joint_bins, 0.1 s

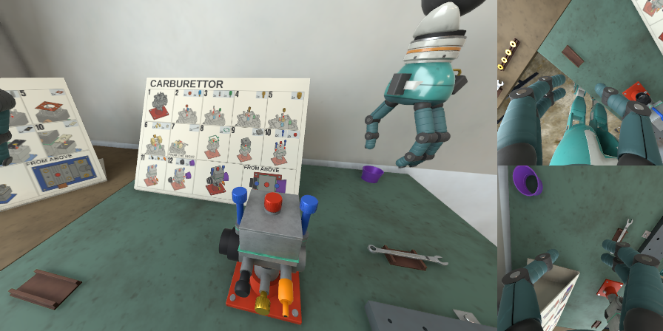R joints 115 75 -124 101 -69 59 34, 456 -332 153, 0 1 -100, -100 -2 0, 65, tips 0 -42 146, 12 41 147, -12 40 147. L joints 68 72 -45 125 -86 100 -3, 368 238 220, 1 -1 -100, 35 -94 1, 44, tips 0 31 146, 12 -30 147, -12 -30 147. Torso joints 481. Base. Head -9 29. Camera 198 -13 283, 87 -13 -48, -15 -99 0

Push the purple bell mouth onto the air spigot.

120 122 127 110 135 126 152 135 128 128 128 128 128 128 128 128 128 128 128 128 128 128 128 128 88 128 128 128 128 128 128 128 128 128 128 128 128 128 128 128
